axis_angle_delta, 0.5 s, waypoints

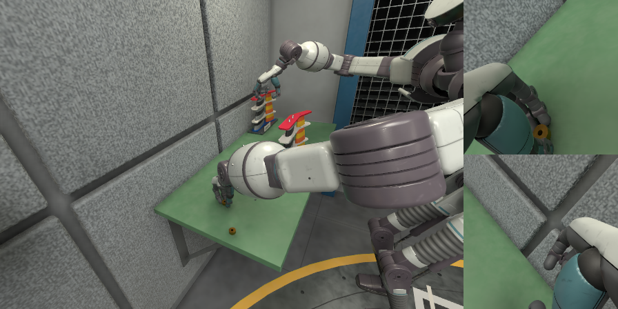R 713 -298 1124, -1 0 -100, 99 17 -1, 31, tips 24 22 136, 24 94 138, 9 54 93. L 816 203 823, 1 0 -100, -78 63 -1, 19, tips 21 -38 154, 33 -77 155, 9 -77 155. Base. Camera 545 826 1422, 29 -82 -49, -95 -29 -8

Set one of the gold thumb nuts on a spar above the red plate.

right thumb: 0.0 0.0 0.0; index: 0.0 0.0 0.0; middle: 0.0 0.0 0.0
left position: 0.0 0.0 0.0; gripper: 0.0; thumb: 0.2 -2.0 -0.7; index: -0.1 0.9 -0.3; middle: -0.1 0.9 -0.4
base: 0.0 0.0 0.0
